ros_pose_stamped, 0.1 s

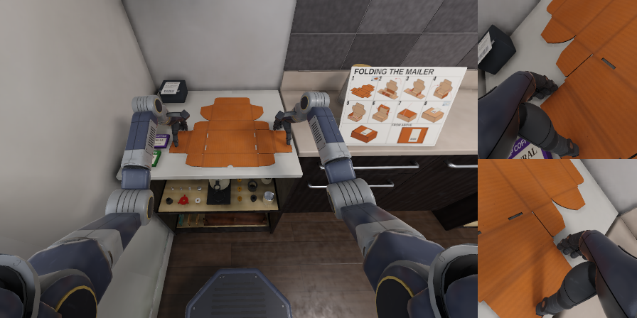R 679 -202 19, -7 -3 -100, 94 33 -8, 93, tips 15 -7 124, 21 102 125, 4 101 125, -12 101 122, -28 101 104. L 680 242 18, -7 1 -100, -99 15 7, 94, tips 15 7 124, 21 -102 125, 4 -102 125, -12 -101 122, -28 -101 104. Base. Camera 111 -2 554, 63 -1 -78, -2 -100 0
right_pose: {position: {x: 0.6791, y: -0.2022, z: 0.0186}, orientation: {x: -0.577, y: -0.816, z: 0.035, w: 0.019}}
right_gripper: {position: 0.0931}
right_thumb: {thumb_x: 0.0152, thumb_y: -0.0069, thumb_z: 0.1243}
right_index: {index_x: 0.0209, index_y: 0.1016, index_z: 0.1250}
right_middle: {middle_x: 0.0040, middle_y: 0.1007, middle_z: 0.1251}
right_ring: {ring_x: -0.0125, ring_y: 0.1006, ring_z: 0.1216}
right_little: {little_x: -0.0282, little_y: 0.1008, little_z: 0.1043}
left_pose: {position: {x: 0.6803, y: 0.2418, z: 0.0180}, orientation: {x: 0.653, y: -0.757, z: -0.028, w: 0.021}}
left_gripper: {position: 0.0936}
left_thumb: {thumb_x: 0.0153, thumb_y: 0.0070, thumb_z: 0.1241}
left_index: {index_x: 0.0210, index_y: -0.1015, index_z: 0.1250}
left_middle: {middle_x: 0.0040, middle_y: -0.1018, middle_z: 0.1249}
left_ring: {ring_x: -0.0125, ring_y: -0.1008, ring_z: 0.1216}
left_little: {little_x: -0.0282, little_y: -0.1008, little_z: 0.1043}
base: {forward: 0.0000, left: 0.0000, turn_left: 0.000}

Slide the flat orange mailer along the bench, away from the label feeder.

right_pose: {position: {x: 0.6449, y: -0.2021, z: 0.0170}, orientation: {x: -0.576, y: -0.816, z: 0.039, w: 0.025}}
right_gripper: {position: 0.0923}
right_thumb: {thumb_x: 0.0151, thumb_y: -0.0065, thumb_z: 0.1242}
right_index: {index_x: 0.0210, index_y: 0.1005, index_z: 0.1253}
right_middle: {middle_x: 0.0040, middle_y: 0.1003, middle_z: 0.1252}
right_ring: {ring_x: -0.0125, ring_y: 0.1005, ring_z: 0.1217}
right_little: {little_x: -0.0282, little_y: 0.1014, little_z: 0.1042}
left_pose: {position: {x: 0.6439, y: 0.2418, z: 0.0153}, orientation: {x: 0.654, y: -0.755, z: -0.034, w: 0.028}}
left_gripper: {position: 0.0922}
left_thumb: {thumb_x: 0.0152, thumb_y: 0.0071, thumb_z: 0.1241}
left_index: {index_x: 0.0211, index_y: -0.0998, index_z: 0.1259}
left_middle: {middle_x: 0.0040, middle_y: -0.1001, middle_z: 0.1251}
left_ring: {ring_x: -0.0125, ring_y: -0.1007, ring_z: 0.1216}
left_little: {little_x: -0.0282, little_y: -0.1014, little_z: 0.1042}
